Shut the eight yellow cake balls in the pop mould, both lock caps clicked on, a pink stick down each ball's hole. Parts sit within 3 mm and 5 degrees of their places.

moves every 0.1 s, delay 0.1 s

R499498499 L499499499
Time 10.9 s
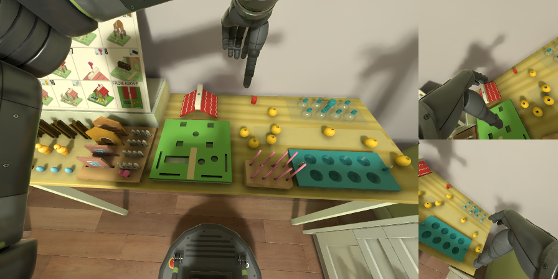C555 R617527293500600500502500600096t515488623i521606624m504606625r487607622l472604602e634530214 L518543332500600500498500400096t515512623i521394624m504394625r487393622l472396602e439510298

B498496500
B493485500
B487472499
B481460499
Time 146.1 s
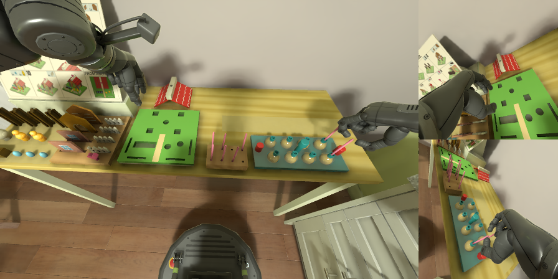C555 R587572304492599508431489571006t517531606i518562608m507543569r490540561l478540555e636545215 L452560328500600500519500402032t515477624i524430625m507430625r490460566l479461559e382522276

R453477503500494498500r500500502
R442488503500493498500r500500502
R440495503500493499500m500500501r500500502l500500502
R440499503501494499500r500500502e495493546
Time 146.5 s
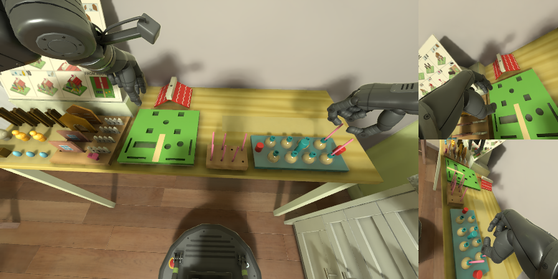C555 R570565305494600508425491565005t518532606i518562608m507543573r490540563l479539558e635543230 L452560328500600500519500402032t515477624i524430625m507430625r490460566l479461559e383522276

R439499503501494499500r500500502
R440499503501495499500r500500502
R440499503501495499500
R440500504501494499500
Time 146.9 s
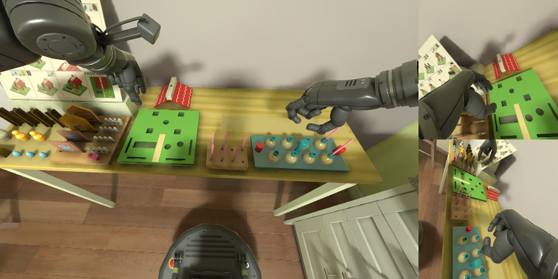C555 R545565307495600508420492559005t518533606i518562608m507543574r490540566l478539560e631540250 L452560328500600500519500402032t515477624i524430625m507430625r490460566l479461559e383522276

R441501503501494498500e473489556
R450511502501495499500e474494545
R462521501501497499500e480500532
R479524500
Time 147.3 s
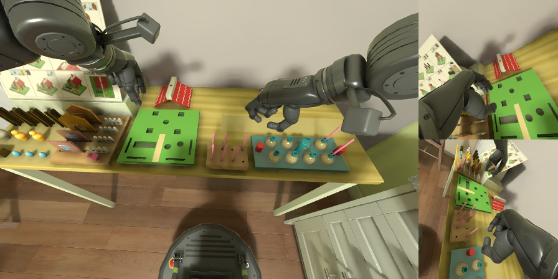C555 R527567308497600508416493554005t518533606i518562608m507543574r490540566l478539560e621538268 L452560328500600500519500402032t515477624i524430625m507430625r490460566l479461559e383522275

R491519499
R499510499
hold
hold
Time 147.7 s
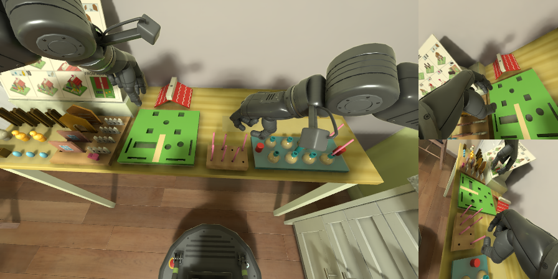C555 R523574308497600509416493553005t518533606i518562608m507543574r490540566l479539560e620540271 L452560328500600500519500402032t515477624i524430625m507430625r490460566l479461559e383522275

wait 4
R501499499
hold
R501499499
hold
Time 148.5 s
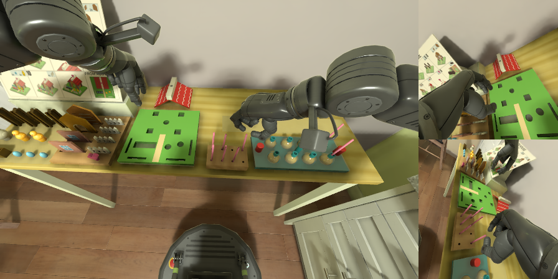C555 R523574308497600509416493553005t518533606i518562608m507543574r490540566l479539560e620540270 L452560328500600500519500402032t515477624i524430625m507430625r490460566l479461559e383522275

hold
R499504501
R498508502
R498512502
R499512501t500502500i500497500
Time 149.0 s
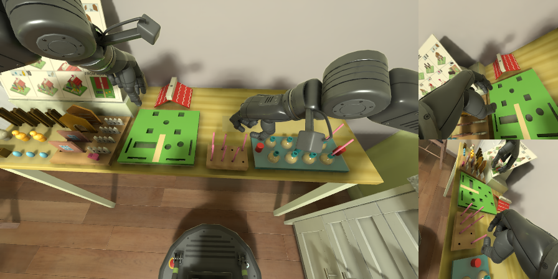C555 R523577309497600509416493553005t518533606i518562608m507543574r490540566l479539560e620541271 L452560328500600500519500402032t515477624i524430625m507430625r490460566l479461559e383522275

R500510500t500504500i500495500
R501506499t500504500
R501502499t500503500i501495500
Ri501495500
